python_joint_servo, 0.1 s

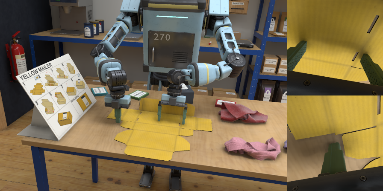R joints 66 22 -58 67 53 -87 37, 548 -189 18, 0 2 -100, 2 100 2, 0. L joints 69 19 -81 88 42 -79 67, 489 57 17, 26 -1 -96, 4 100 0, 106. Torso joints 485. Base. Camera 1558 99 571, -91 -15 -38, -18 98 3
right.servo_j([1.151, 0.383, -1.021, 1.172, 0.918, -1.524, 0.639])
right.gripper.move(0.000)
left.servo_j([1.209, 0.330, -1.414, 1.534, 0.736, -1.382, 1.175])
left.gripper.move(0.106)
torso.move(0.485)
base.move(0.000, 0.000, 0.000)

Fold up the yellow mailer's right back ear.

right.servo_j([1.149, 0.352, -1.027, 1.128, 0.902, -1.498, 0.632])
left.servo_j([1.202, 0.323, -1.423, 1.511, 0.738, -1.370, 1.161])
base.move(0.000, 0.000, -0.001)
